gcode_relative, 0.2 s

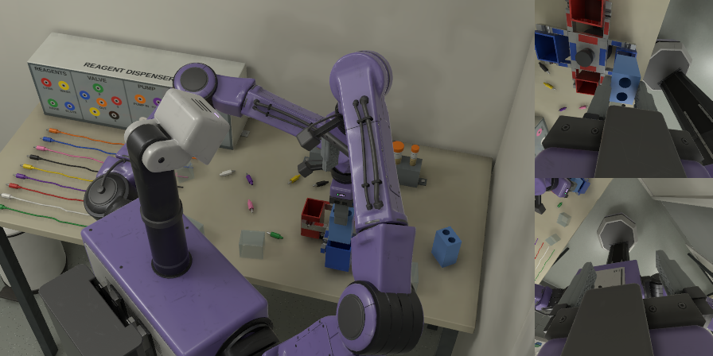R 333 -131 560, 0 0 -100, 0 -100 0, 94. L 497 39 206, 0 0 -100, -81 -58 0, 38. Base. Camera -264 -684 1414, 42 55 -72, 78 -63 -2

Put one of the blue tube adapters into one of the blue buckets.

T2 G91 G1 X0.0 Y0.0 Z0.0 A0.0 B0.0 C0.0 S27.4
